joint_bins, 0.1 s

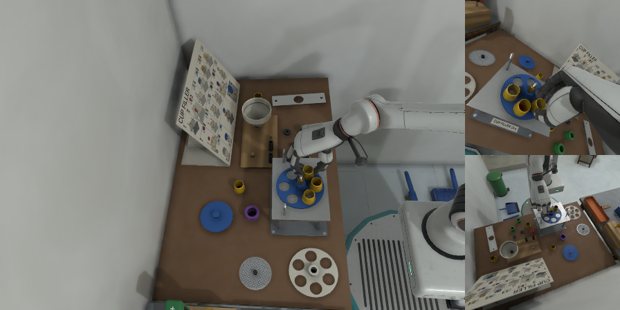R joints 28 -13 129 19 38 -53, 500 -144 169, 0 2 -100, 100 -7 0, 25, tips 21 43 177, 33 90 178, 9 89 178, -14 60 80, -31 59 72. Torso joints 376. Base. Camera 596 445 1173, 13 -53 -84, -99 -8 -10

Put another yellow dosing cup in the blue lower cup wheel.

128 128 128 128 128 128 20 128 124 129 128 130 129 128 130 129 128 128 128 128 128 128 128 128 128 128
